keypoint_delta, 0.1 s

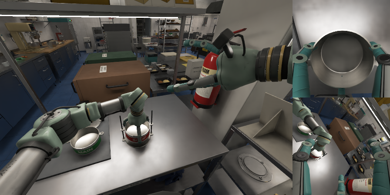R 122 119 314, -60 36 72, 67 -27 69, 142, tips 0 -82 147, 71 41 147, -71 41 147. L -52 494 432, -5 98 18, 73 -8 68, 135, tips 0 80 146, 65 -36 147, -65 -35 148. Base. Camera 570, 0 55 84, 100 0 0

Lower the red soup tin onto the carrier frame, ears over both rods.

R500500500500500500500500499 L500525499488501490511499511t500460505i464536499m536534499 B500500500
